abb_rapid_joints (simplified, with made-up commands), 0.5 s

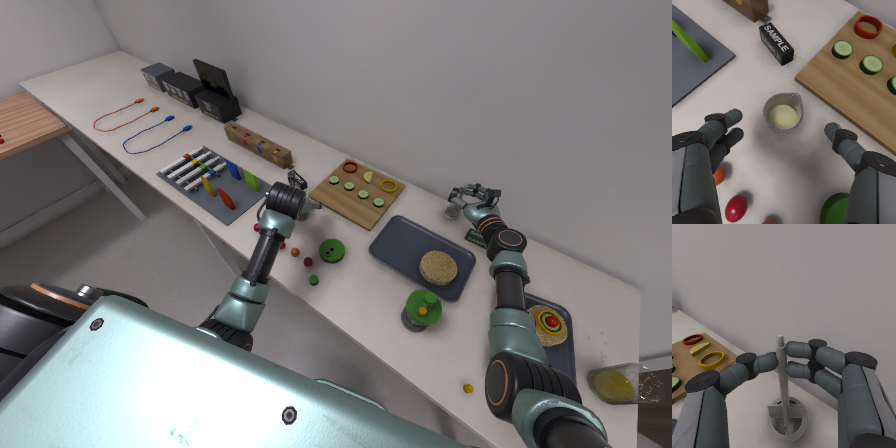R joints 29 0 58 79 -24 9, 777 -147 127, 90 40 -15, 41 -91 0, 5, tips 0 -14 129, 12 9 131, -12 9 131. L joints 7 4 107 -10 -79 112, 574 311 80, 56 24 -79, 38 -93 -1, 91, tips 0 55 146, 12 -53 147, -12 -54 147. Torso joints 731. Base. Head 20 53. Camera 124 26 684, 56 21 -80, 34 -94 0
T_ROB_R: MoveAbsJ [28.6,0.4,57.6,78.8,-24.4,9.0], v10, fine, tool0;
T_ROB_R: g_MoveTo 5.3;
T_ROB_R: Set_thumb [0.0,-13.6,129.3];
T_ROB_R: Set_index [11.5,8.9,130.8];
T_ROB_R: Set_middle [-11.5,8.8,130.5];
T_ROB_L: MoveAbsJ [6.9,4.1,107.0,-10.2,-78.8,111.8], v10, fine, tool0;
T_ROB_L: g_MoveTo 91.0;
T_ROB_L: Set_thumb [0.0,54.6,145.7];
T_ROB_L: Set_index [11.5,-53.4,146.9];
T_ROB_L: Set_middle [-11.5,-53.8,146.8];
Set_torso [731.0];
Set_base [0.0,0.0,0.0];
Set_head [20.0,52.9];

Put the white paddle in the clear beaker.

T_ROB_R: MoveAbsJ [21.0,3.1,82.8,57.4,-36.2,37.0], v300, fine, tool0;
T_ROB_R: g_MoveTo 0.0;
T_ROB_R: Set_thumb [0.0,-9.7,126.6];
T_ROB_R: Set_index [11.5,4.9,129.0];
T_ROB_R: Set_middle [-11.5,5.4,128.6];
T_ROB_L: MoveAbsJ [6.9,4.1,106.9,-10.2,-78.7,111.8], v10, fine, tool0;
T_ROB_L: g_MoveTo 91.4;
T_ROB_L: Set_thumb [0.0,54.8,145.7];
T_ROB_L: Set_index [11.5,-53.8,146.8];
T_ROB_L: Set_middle [-11.5,-53.6,146.7];
Set_base [-0.1,-0.2,0.0];
Set_head [20.1,52.9];
